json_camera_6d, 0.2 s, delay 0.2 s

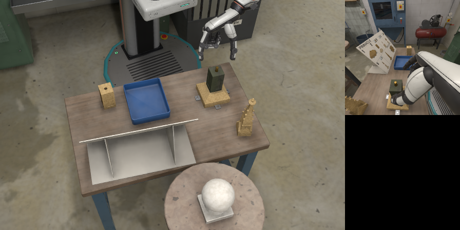R 184 -243 1609, 1 94 34, -100 3 -5, 73, tips 21 3 177, 21 133 178, 9 62 105, -14 57 93, -31 56 85. Base. Camera 1420, 2 -56 -83
{"arm": {"position": [0.184, -0.243, 1.609], "rotation": [0.053, 0.337, -0.940, -0.999, 0.026, -0.047], "gripper": 0.073, "thumb": [0.021, 0.003, 0.177], "index": [0.021, 0.133, 0.178], "middle": [0.009, 0.062, 0.105], "ring": [-0.014, 0.057, 0.093], "little": [-0.031, 0.056, 0.085]}, "base": [0.000, 0.000, 0.000]}

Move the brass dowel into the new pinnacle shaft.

{"arm": {"position": [0.184, -0.225, 1.616], "rotation": [0.054, 0.337, -0.940, -0.998, 0.027, -0.048], "gripper": 0.048, "thumb": [0.021, 0.021, 0.177], "index": [0.021, 0.114, 0.178], "middle": [0.009, 0.061, 0.105], "ring": [-0.014, 0.057, 0.093], "little": [-0.030, 0.056, 0.085]}, "base": [0.000, 0.000, 0.000]}
